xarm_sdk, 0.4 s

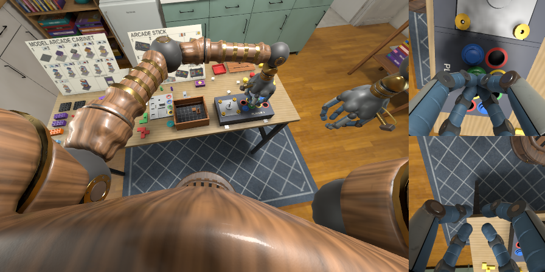R 447 -524 999, 0 0 -100, 55 84 0, 30, tips 0 -25 178, 25 0 179, 0 25 179, -24 0 178. L 609 -228 887, 0 0 -100, 35 94 0, 3, tips 0 12 178, 11 1 177, 0 -10 178, -10 0 177. Base. Camera 84 -7 1521, 41 5 -91, 11 -99 -1
right.set_servo_cartesian([447.4, -524.2, 999.1, 179.9, 0.2, 146.8])
right.set_gripper_position(132)
right.move_thumb(0.0, -24.7, 178.5)
right.move_index(25.0, -0.1, 178.5)
right.move_middle(0.3, 25.2, 179.0)
right.move_ring(-24.5, -0.2, 178.2)
left.set_servo_cartesian([609.4, -228.2, 887.3, -179.9, 0.2, 159.4])
left.set_gripper_position(11)
left.move_thumb(0.0, 11.7, 177.9)
left.move_index(11.3, 0.6, 176.9)
left.move_middle(0.5, -10.4, 177.5)
left.move_ring(-10.3, 0.3, 177.3)
base.move(0.0, 0.0, 0.0)

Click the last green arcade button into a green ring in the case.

right.set_servo_cartesian([447.5, -524.2, 998.8, 179.9, 0.2, 146.8])
right.move_thumb(0.0, -24.8, 178.5)
right.move_index(25.1, -0.1, 178.5)
right.move_middle(0.4, 25.3, 178.8)
right.move_ring(-24.4, 0.2, 178.1)
left.set_servo_cartesian([609.2, -227.1, 905.6, -180.0, 0.1, 159.5])
left.set_gripper_position(0)
left.move_thumb(0.0, 5.0, 174.0)
left.move_index(3.2, -0.4, 172.5)
left.move_middle(-0.1, -0.8, 172.3)
left.move_ring(-0.7, -0.1, 172.1)
base.move(-0.1, 0.1, 0.0)
